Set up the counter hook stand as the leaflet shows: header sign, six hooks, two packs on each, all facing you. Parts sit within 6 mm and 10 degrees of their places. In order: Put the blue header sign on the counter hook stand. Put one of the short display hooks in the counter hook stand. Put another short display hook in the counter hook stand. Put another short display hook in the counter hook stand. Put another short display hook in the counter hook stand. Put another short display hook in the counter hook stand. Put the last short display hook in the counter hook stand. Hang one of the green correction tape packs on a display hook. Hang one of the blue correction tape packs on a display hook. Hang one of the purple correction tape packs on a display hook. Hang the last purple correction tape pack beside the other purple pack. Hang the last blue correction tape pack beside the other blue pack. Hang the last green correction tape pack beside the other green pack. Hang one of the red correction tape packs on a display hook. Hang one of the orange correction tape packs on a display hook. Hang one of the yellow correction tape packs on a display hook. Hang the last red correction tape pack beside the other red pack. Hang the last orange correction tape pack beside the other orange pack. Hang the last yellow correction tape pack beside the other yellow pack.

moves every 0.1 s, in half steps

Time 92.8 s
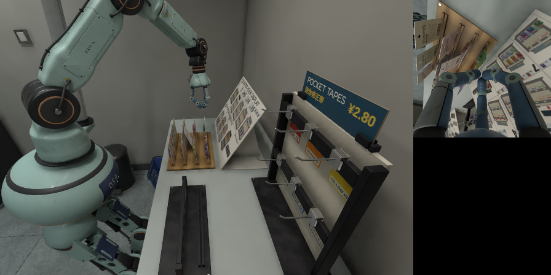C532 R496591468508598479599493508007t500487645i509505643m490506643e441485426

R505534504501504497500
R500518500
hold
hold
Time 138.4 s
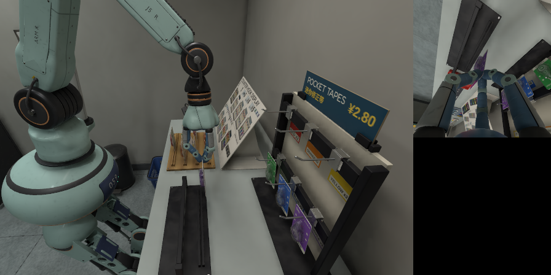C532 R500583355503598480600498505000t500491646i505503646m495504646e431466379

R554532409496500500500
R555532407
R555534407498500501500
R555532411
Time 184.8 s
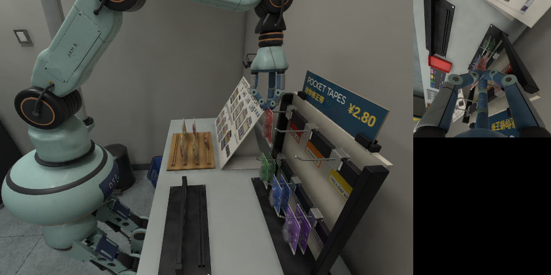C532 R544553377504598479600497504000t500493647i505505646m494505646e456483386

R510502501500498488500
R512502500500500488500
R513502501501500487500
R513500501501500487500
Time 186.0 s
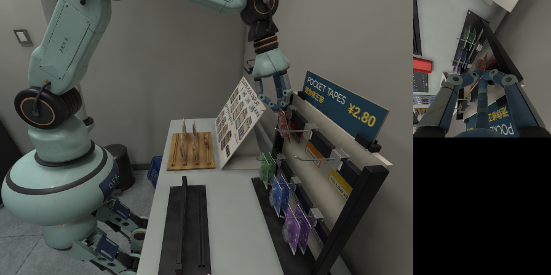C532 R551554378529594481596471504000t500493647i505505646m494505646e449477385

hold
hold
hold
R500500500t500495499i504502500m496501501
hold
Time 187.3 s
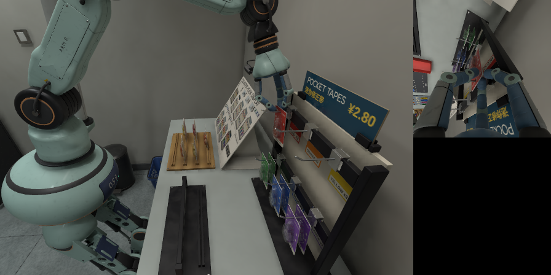C532 R551554378529594481596471504010t500485647i509507646m489506647e449477385

Ri498502501
Ri498502500
R502498499i498501499
R500490504i499501498
R500480507i501501499
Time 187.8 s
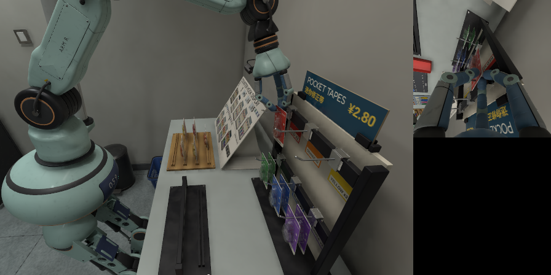C532 R551553378529594481596471504008t500486647i507507646m489506647e449477385

R499476510i503501499
R498478508i505501501
R496488505i506501502
R491496501499500503500i502499502
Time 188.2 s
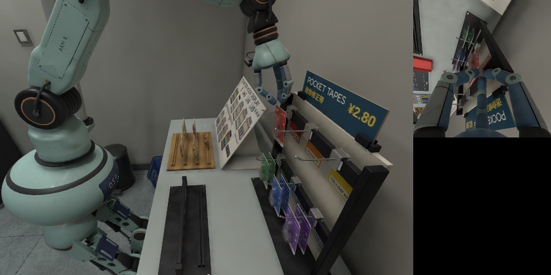C532 R551549380529594481596471504010t500486647i510508645m489506647e448476386

R472498496500498507500t500499500i500499501
R449498494497498511500
R425498493498498515500
R407496495498498520500i499499500
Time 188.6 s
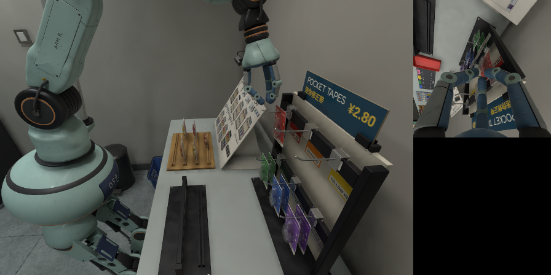C532 R543548379524595480597477505011t500485647i511507646m489506647e442472386

R398502500497498521500
R399510509497498518500
R409526529500500514500
R419540548
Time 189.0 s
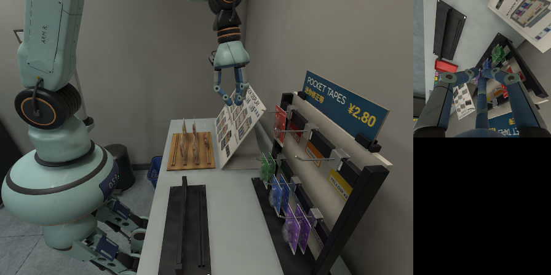C532 R519551381511597479599490507010t500485647i510506646m490506647e430465386

R426550559500500504500
R431552563
R433552563
R436552564
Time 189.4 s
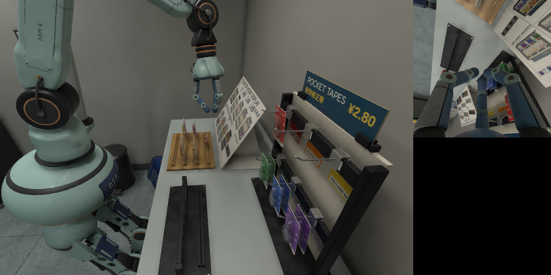C532 R503562395510597479599491507010t500485647i510506646m490506647e423463388

R436554564
R434554565
R432554564
R433554563503500501500
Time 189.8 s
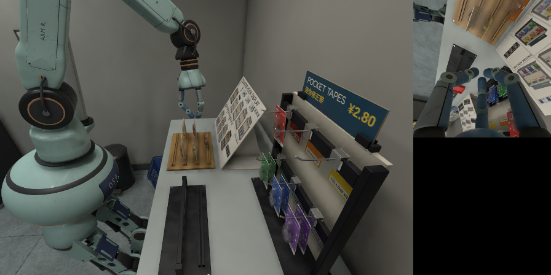C532 R489574409510597478599491507010t500485647i510506646m490506647e421462392

R433554563
R437554561
R448560549
R465564534
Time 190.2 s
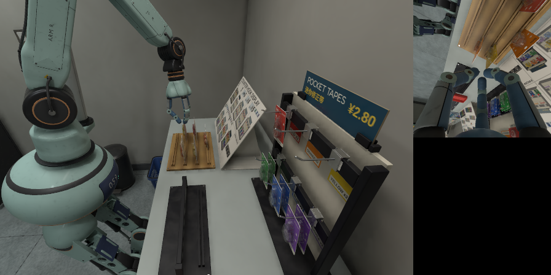C532 R476586422510597479599491507010t500485647i510506646m490506647e423464398

R483554518
R494540506
R500520500
R502504499503500501500
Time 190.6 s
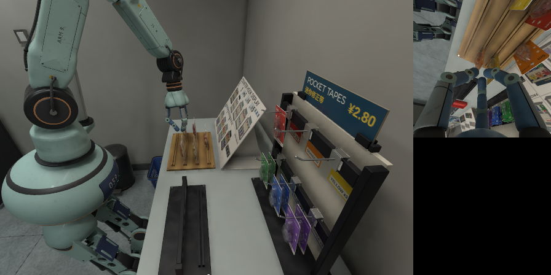C532 R474595424509597479599492507010t500485647i510506646m490506647e428467402

R500500500
hold
R500502500t500498500i505503500m496503500
R501510497
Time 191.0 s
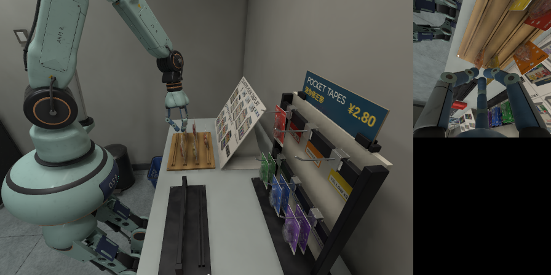C532 R474595424509598480599492506011t500484647i510506646m489506647e428467402

R501520494498500501500m496502500
R501528494
R503530493i501500500
R501526494
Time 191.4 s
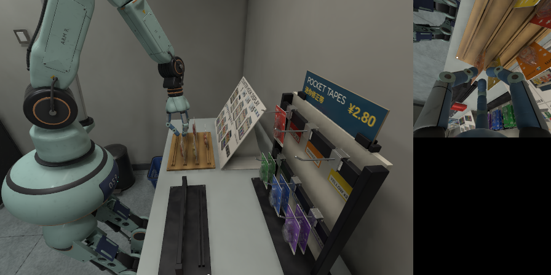C532 R474600423509597479600493507018t500483647i515509646m486508647e431469404

R501520494
R501512497
hold
R500500500501500502500
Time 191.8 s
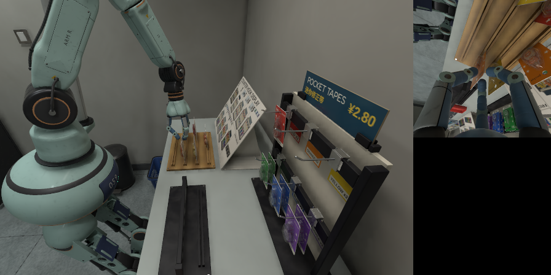C532 R475604422509597479600493507018t500483647i515508646m485508647e433470405

hold
hold
Rt500505500i496498500m505497500
hold
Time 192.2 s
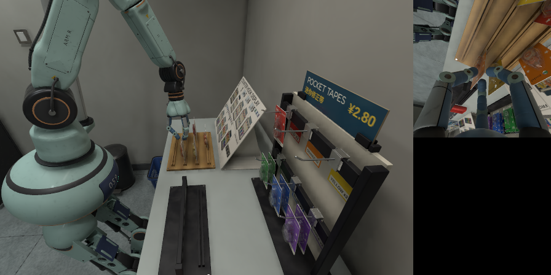C532 R475604422508598480600493506017t500483647i515508646m486508647e433470405

Rt500505500i496498500m505497500
Rt500505500i496498500m506497499
Rt500505500i496498500m505497499
Rt500505500i496498500m505497500
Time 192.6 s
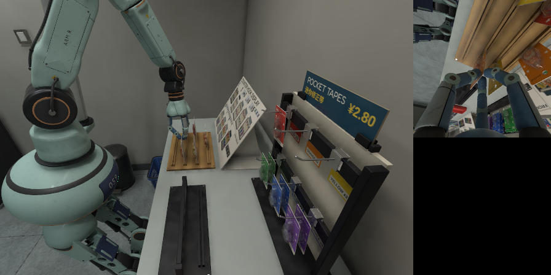C532 R475604422508598480600493507005t500490647i510506647m492505647e433470405

Rt500500499i495497500m500499500
hold
Rt500503499i498498499m503497498
Rt500510496i493495495m511493494
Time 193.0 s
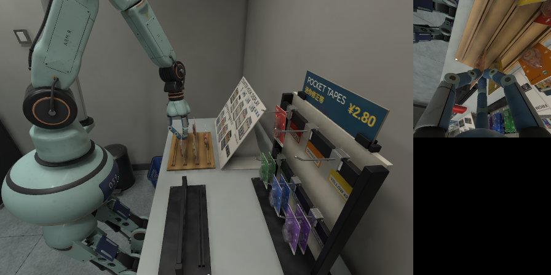C532 R475604422508598480600493507003t500489647i507505648m492505647e433470405

Rt500515493i487492490m518490489
Rt500518490i482489486m520488485
R500498500m518488487
R500488500t500516491m519488486
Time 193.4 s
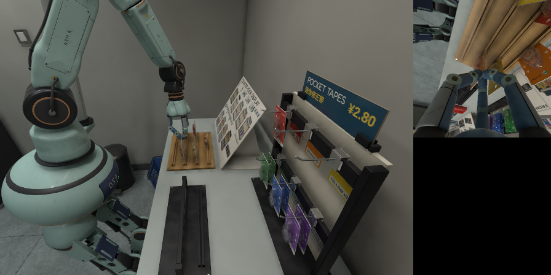C532 R475604422508598480600493506000t500492647i506504646m495504646e433470405

R498476501
R497460499
R500444500
R500422500
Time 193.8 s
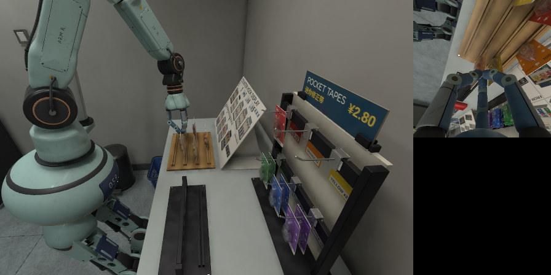C532 R474595422508598480600493507000t500492647i506504646m495504646e428466401

R500404500
R499400498
R501406494
R512422478498502501500
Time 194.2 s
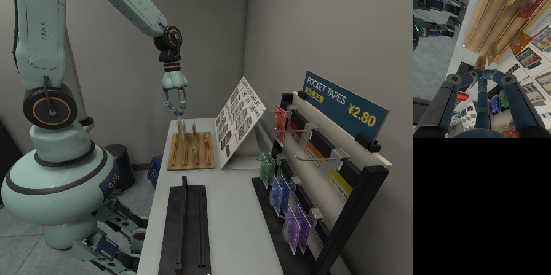C532 R474574422508598480600493507000t500492647i506504646m495504646e415460392

R527442457
R541462434
R550476419498500504500
R554482414
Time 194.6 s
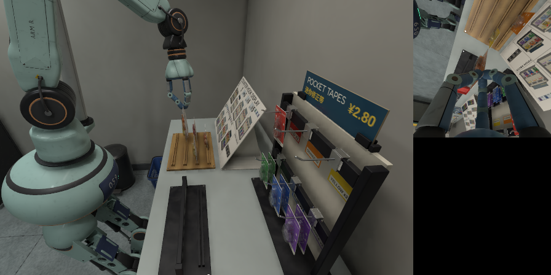C532 R481565411507598480600494506000t500492647i506504646m495504646e412459387

R553482412
R554482409498502501500
R554482409497502502500
R555482411497500502500
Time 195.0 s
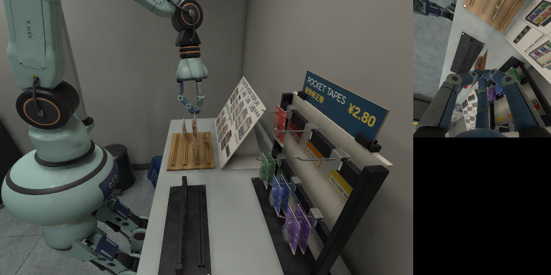C532 R493561389505598480600496505000t500492647i506504646m495504646e416460385

R553484412
R554482409498500501500
R553482412497500502500
R553484412497500502500
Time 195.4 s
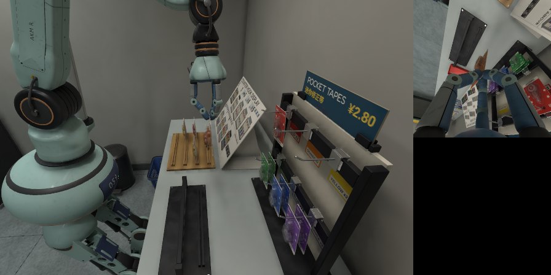C532 R505556369503598480600498505000t500492647i506504646m495504646e423462383

R554484414
R558484419498502501500
R564486429
R569492452
